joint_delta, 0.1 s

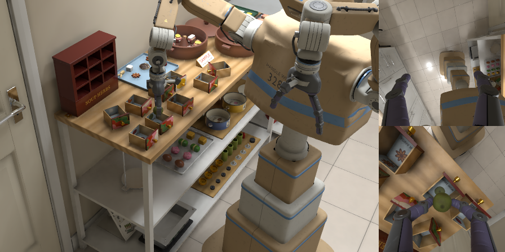R joints -43 128 22 117 -54 12 87, 325 -420 85, 0 0 -100, 57 82 0, 32, tips 0 -24 146, 0 25 146. L joints 163 -2 -146 78 -66 81 -123, 364 186 418, 0 0 -100, 0 -100 0, 126, tips 0 75 146, 0 -74 147. Torso joints 547. Base. Camera 1266 682 1158, -56 -55 -62, -72 69 4

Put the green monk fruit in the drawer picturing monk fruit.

R490500500496507494499485t500509498i500486496 L499500499500501500500500 B500500500
